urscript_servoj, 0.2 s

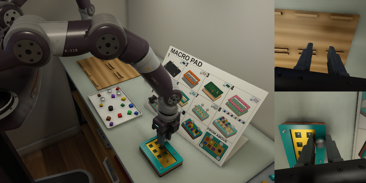R joints 2 70 10 66 0 34 61, 551 -209 43, -1 0 -100, 90 44 -1, 28. L joints 40 52 1 107 0 20 -31, 365 441 120, -1 -1 -100, -15 99 0, 36. Torso joints 861. Base. Camera 321 -674 683, 20 75 -63, 96 -27 -1
servoj([0.0426, 1.2148, 0.1822, 1.1535, 0.0001, 0.5980, 1.0680]) # right
rq_move(179) # right
servoj([0.6933, 0.9119, 0.0193, 1.8748, 0.0022, 0.3419, -0.5471]) # left
rq_move(158) # left
set_torso([0.861])
set_base([0.000, 0.000, 0.0000])

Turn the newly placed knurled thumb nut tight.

servoj([0.0450, 1.2133, 0.1878, 1.1470, 0.0072, 0.6008, 0.5544]) # right
set_base([0.000, 0.000, 0.0002])
